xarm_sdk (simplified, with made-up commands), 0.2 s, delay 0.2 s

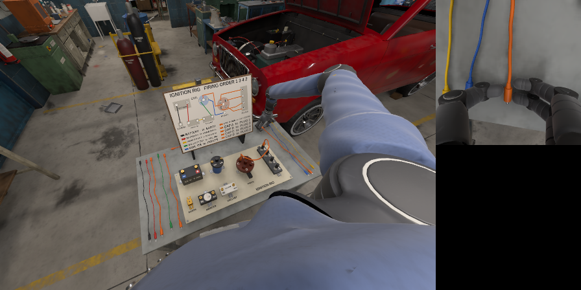R 757 -764 822, 0 0 -100, -9 100 0, 15, tips 0 -20 158, 15 18 160, -15 18 160. Base. Camera 124 -41 1725, 55 -26 -79, -43 -90 0
arm.set_servo_cartesian([757.1, -763.9, 821.8, -179.8, 0.2, -174.7])
arm.set_gripper_position(86)
arm.move_thumb(0.0, -19.8, 158.4)
arm.move_index(15.2, 18.0, 159.6)
arm.move_middle(-15.2, 18.2, 159.7)
base.move(0.0, 0.0, 0.0)

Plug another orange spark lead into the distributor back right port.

arm.set_servo_cartesian([756.2, -764.0, 818.6, -179.8, 0.1, -174.7])
arm.set_gripper_position(54)
arm.move_thumb(0.0, -20.3, 159.0)
arm.move_index(15.2, 10.8, 160.2)
arm.move_middle(-15.2, 16.4, 160.4)
